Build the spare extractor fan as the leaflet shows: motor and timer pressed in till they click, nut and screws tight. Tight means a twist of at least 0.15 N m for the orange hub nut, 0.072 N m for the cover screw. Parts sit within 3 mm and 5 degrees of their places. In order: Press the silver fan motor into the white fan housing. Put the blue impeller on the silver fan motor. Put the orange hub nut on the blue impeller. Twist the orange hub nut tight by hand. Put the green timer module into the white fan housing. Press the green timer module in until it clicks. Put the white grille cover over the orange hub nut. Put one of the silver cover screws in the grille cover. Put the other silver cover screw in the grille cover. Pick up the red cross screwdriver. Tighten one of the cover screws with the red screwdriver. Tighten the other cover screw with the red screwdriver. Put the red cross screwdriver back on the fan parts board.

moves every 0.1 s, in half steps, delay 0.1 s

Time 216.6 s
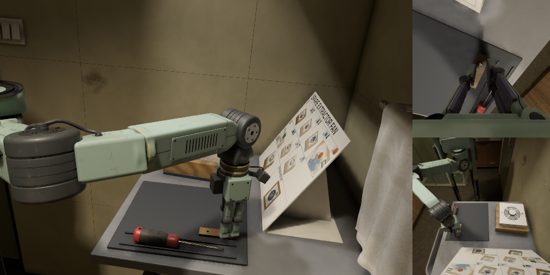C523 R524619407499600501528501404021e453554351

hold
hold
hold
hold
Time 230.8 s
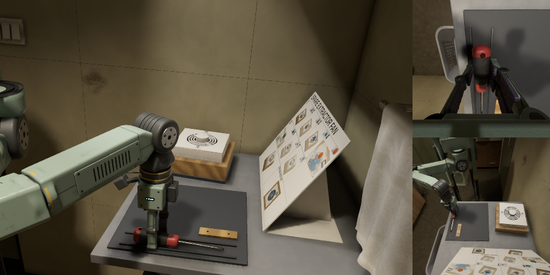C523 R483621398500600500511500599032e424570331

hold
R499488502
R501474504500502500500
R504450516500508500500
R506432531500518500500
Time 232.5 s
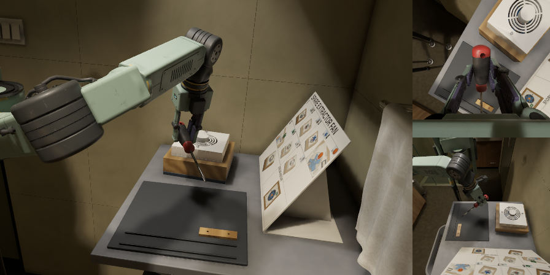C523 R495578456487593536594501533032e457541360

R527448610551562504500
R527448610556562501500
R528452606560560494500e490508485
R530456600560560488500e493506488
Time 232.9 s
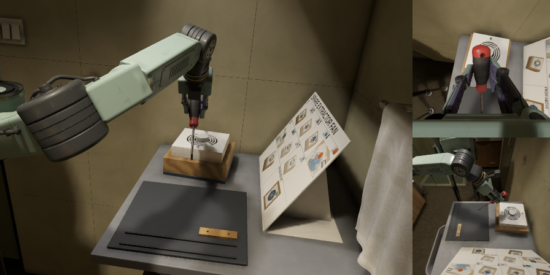C523 R500569477503577564600500495032e456541360

R521464579550546485500e490488497
R511476551535530487500e480460505
R509486536527522487500e474442511
R508490531522520488500e481448517
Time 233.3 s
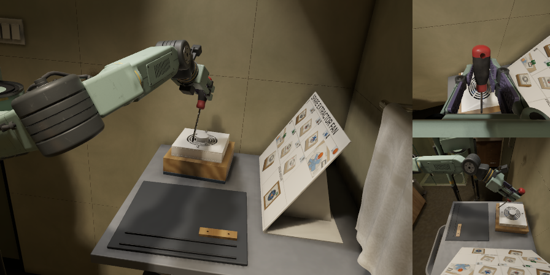C523 R505562494533551580593500462032e455538360

R506494531520518489500e503482518
R505494533520518489500e538542513
R510496536525522486500
R513500543528526481500
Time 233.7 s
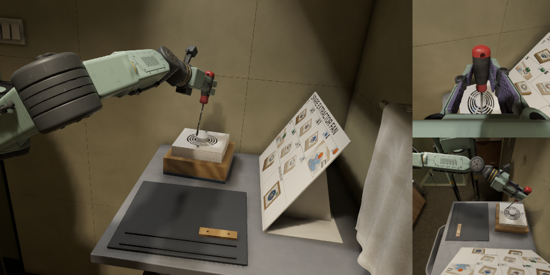C523 R507560500547536581587499450032e456535363

R514502548531528478500
R511506541528526481500
R508510529521520485500e546606557
R503510518511512491500
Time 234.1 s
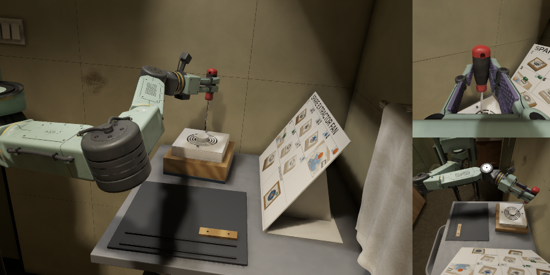C523 R509561509564513575576500435032e473563373

R500506506
hold
hold
hold
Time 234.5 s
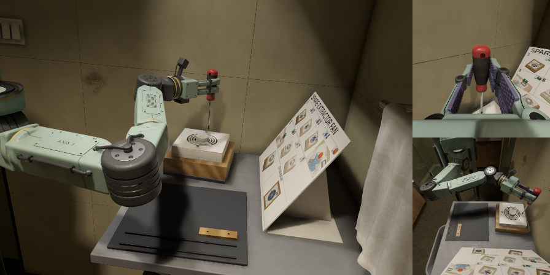C523 R510562512569507572573500431032e476571378

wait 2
R500500500
R497502503
R492502506
R490504507
R491504508
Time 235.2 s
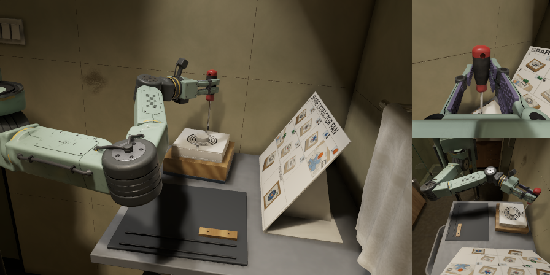C523 R509562512569507572573500431032e476571379

R493504509
hold
R500502500
R501506498e502528501
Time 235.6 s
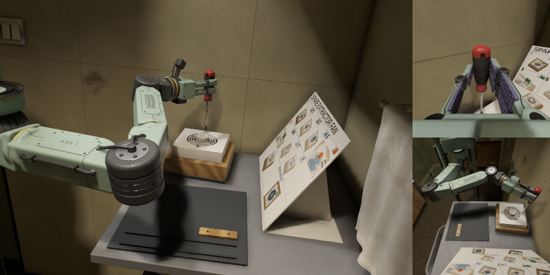C523 R508563514569507572573500431032e477572381

R500510500e503556505
R500510500502500499500e502580515
R500508500e499570516
R500508500e499542510
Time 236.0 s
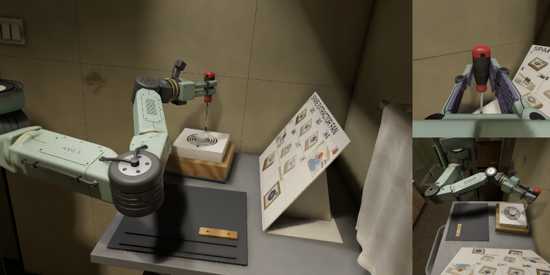C523 R508564513569506572573500431032e477585383

Re499508502
hold
hold
R502504501488500511500
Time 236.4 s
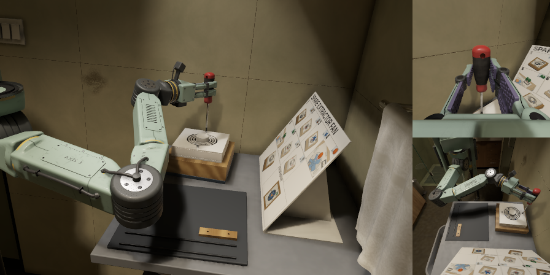C523 R508565513569505572573500431032e477586383

R502502499479500521500
R501502496474500524500
R500502494474500524500
R502504494474500524500
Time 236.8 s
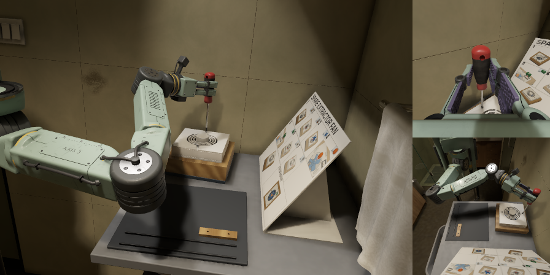C523 R508564513567520572573502431032e478576383

R502504494474500524500
R502504494474500524500
R502504494475500522500
R502504494473500523500
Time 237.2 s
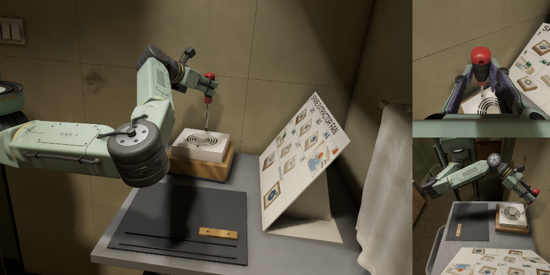C523 R508564512560545566573504432032e478561386

R502504494473500523500
R502504494473500523500
R502504494474500524500
R504504495474498526500
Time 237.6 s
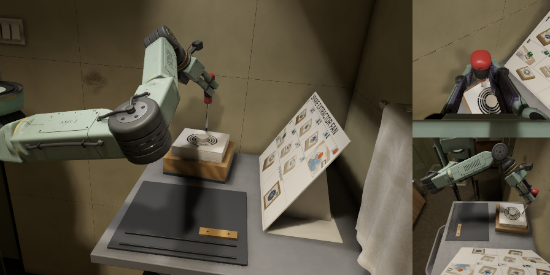C523 R508563512551564558573504431032e478553392

R503506497473498523500
R501506496473498523500
R501508496474500524500
R503508497474500524500
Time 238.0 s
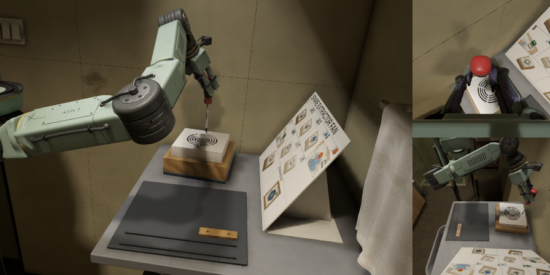C523 R508563511539578548573505432032e478548398

R503508497474498524500
R503510497474498524500
R501510496474498526500
R501510498474498526500
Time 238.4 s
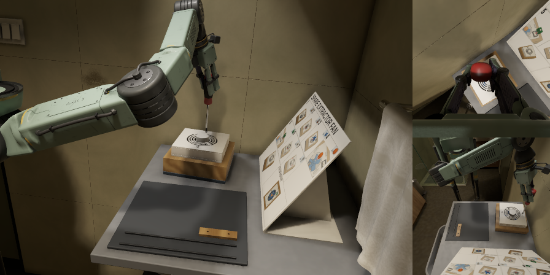C523 R509562510525590535573506432031e478544407

R500510500474498526500
R500510500474498526500
R501510498476498524500
R500508500485498517500
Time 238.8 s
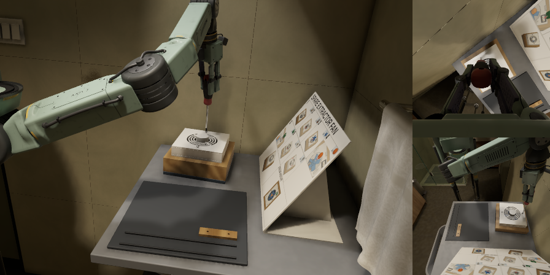C523 R509562509509598519573507432032e477540420

R500508500
R500508500
hold
hold
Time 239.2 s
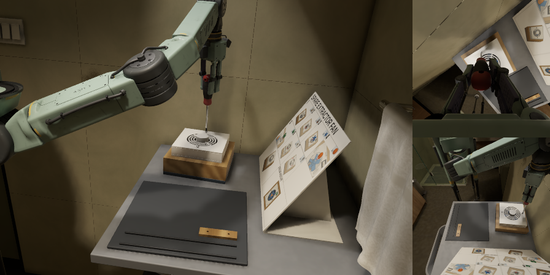C523 R509562509502599514573508432031e476540425

R501508502498544508500
R503506503500590515500
R504506501499610516500
R502506501500612515500
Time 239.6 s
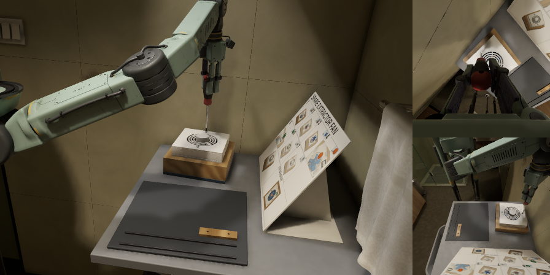C523 R509562509502599513549511413031e476539426

R500506500500614515500
R500506500500616515500
R500506500502614515500
R500506500502614515500
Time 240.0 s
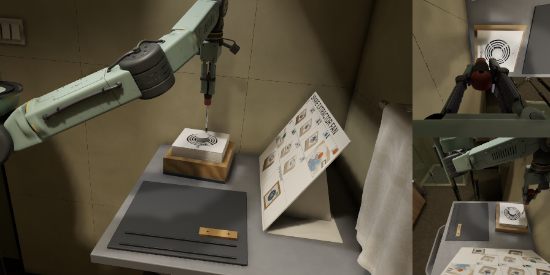C523 R509562509501599513471513405031e475536425

R500506500500614515500
R500506500500616515500
R498506499500616515500
R498506499500606515500
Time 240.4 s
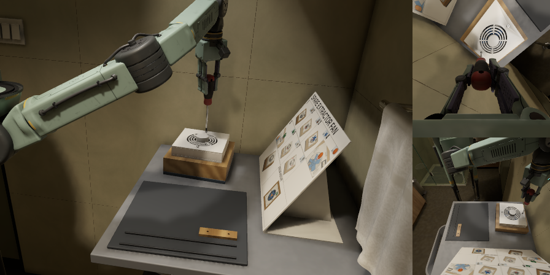C523 R509562509502599513407506465031e472531423

R499506502499570510500
R500506500499528504500
R500506500
R500506500499502502500
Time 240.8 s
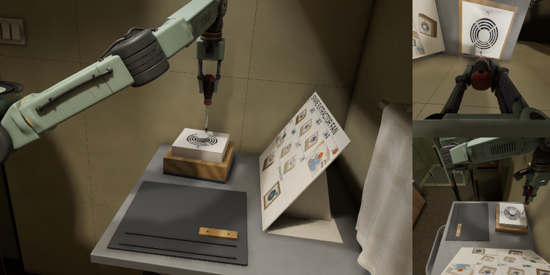C523 R509562509502599513400501505031e471529423

hold
hold
R500500500498492499500
R502494501499478498500
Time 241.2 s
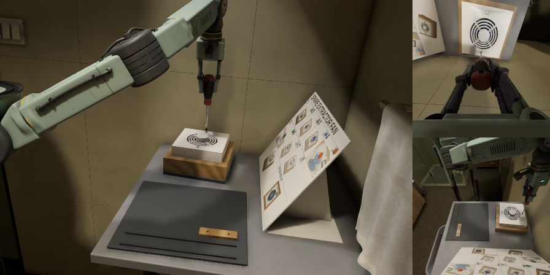C523 R509562509502599513400501505031e471529423

R502492501498440493500
R500494500499404489500
R500500500498386485500
R502502501499378483500
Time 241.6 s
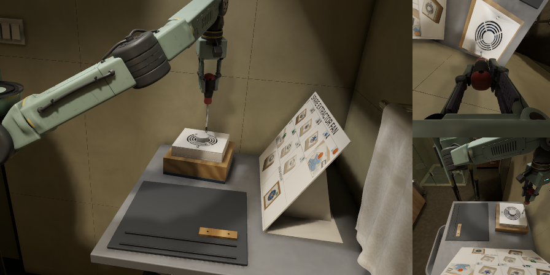C523 R509561509501599513410506456031e473532424

R501500502498380485500
R501498502498380485500
R502498501498378485500
R500500500500382485500
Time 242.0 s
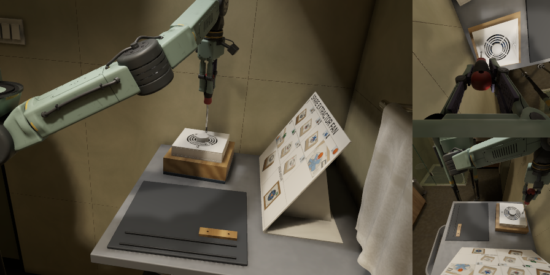C523 R509562509501599512475512404031e474535426

R499500502500378485500e511522505
R499500502498378485500
R499500502499378483500
R498500501499378483500
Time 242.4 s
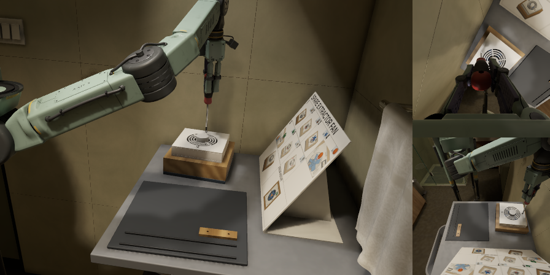C523 R509561510501599513549511413031e476538427

R498500499498380485500
R499500502498380485500
R499500502498378485500
R498498499498378485500
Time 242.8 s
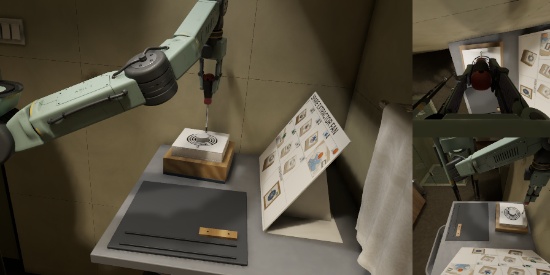C523 R509562510501599513598501481031e477540427

R498500499498380485500
R498500499498378485500
R498500499498378485500
R498498499498380485500
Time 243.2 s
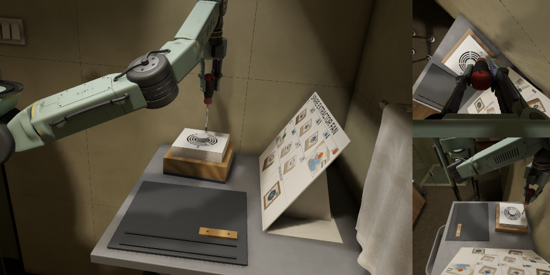C523 R509562510501599512570490571031e477542428

R498500499498376485500e497496495
R500502500500386485500
R501506498500426492500
R501510498501478498500
